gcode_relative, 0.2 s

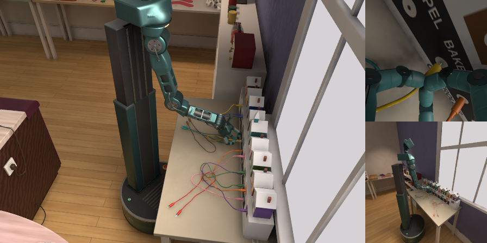R 417 285 49, 54 35 -76, 79 -52 32, 1, tips 0 -10 138, 5 3 134, -9 5 138. Base. Camera 939 -867 1309, -47 57 -67, 77 64 2

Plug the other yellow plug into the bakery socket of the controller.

G91 G1 X0.0 Y0.0 Z0.0 A0.0 B0.0 C0.0 S0.0
M100 (thumb) 0.0 2.0 -1.4
M100 (index) -2.0 -1.0 -2.0
M100 (middle) 2.0 -1.0 -2.0
